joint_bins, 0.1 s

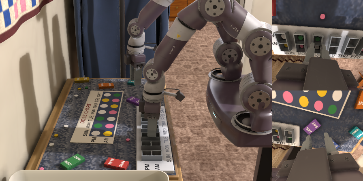R joints 4 14 20 104 0 42 -25, 425 -217 888, 1 0 -100, 35 -94 0, 41. L joints -14 7 34 109 -1 30 8, 370 110 838, 1 0 -100, -12 -99 0, 21. Torso joints 599. Base. Camera 430 1117 1466, 0 -90 -43, -100 0 0

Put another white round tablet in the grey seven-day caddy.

128 128 128 128 128 128 128 110 131 134 125 119 129 131 123 58 128 128 128 128
